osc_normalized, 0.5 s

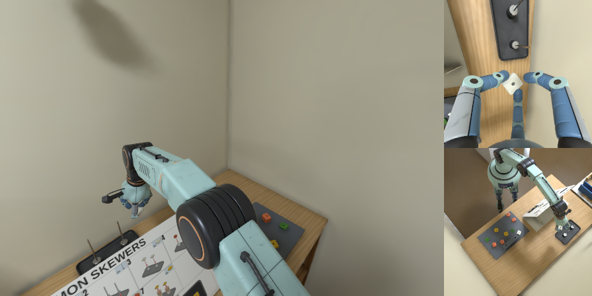R 649 380 214, 22 26 -94, 97 6 24, 31, tips 0 -26 146, 17 10 144, -21 13 146. Base. Camera 58 191 738, 86 -19 -47, -21 -98 0

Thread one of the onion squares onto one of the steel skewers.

[-0.167, 0.627, -0.107, 0.177, -0.043, -0.485, 0.78, 0.000, 0.000, 0.000, 0.000, 0.000, 0.000, 0.000, 0.000, 0.000, 0.000, 0.000, 0.000]
